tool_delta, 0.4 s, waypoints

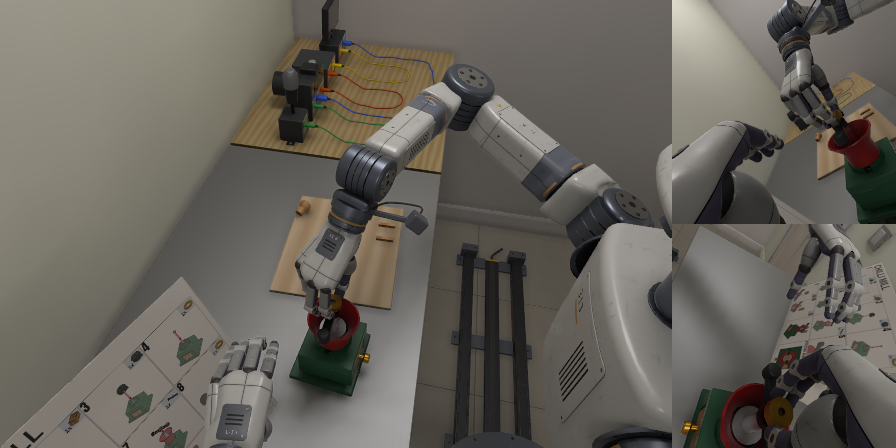R -6 649 449, 1 100 0, -61 1 -79, 21, tips 14 29 124, 24 65 125, 6 64 125, -10 40 64, -21 40 58. L -97 632 290, 3 82 57, -5 58 -82, 96, tips 15 12 123, 21 -106 124, 4 -106 125, -13 -107 122, -28 -104 102. Base. Camera 835, 0 72 69, 100 0 0

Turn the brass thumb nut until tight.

R501500500500501588485t503520493i498488497m499490496r500500495l500500497 L500500500
